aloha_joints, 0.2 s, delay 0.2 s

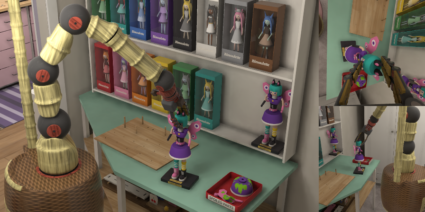R joints 16 -5 29 110 50 33 -1, 575 -33 1107, 44 31 -84, 69 48 54, 59. Torso joints 258. Base. Camera -323 -1654 2064, 40 81 -44, 90 -44 -1
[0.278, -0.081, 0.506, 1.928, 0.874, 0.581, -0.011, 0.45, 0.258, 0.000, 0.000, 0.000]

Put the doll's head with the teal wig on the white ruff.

[0.278, -0.077, 0.516, 1.927, 0.886, 0.574, -0.025, 0.42, 0.257, 0.000, 0.000, 0.000]
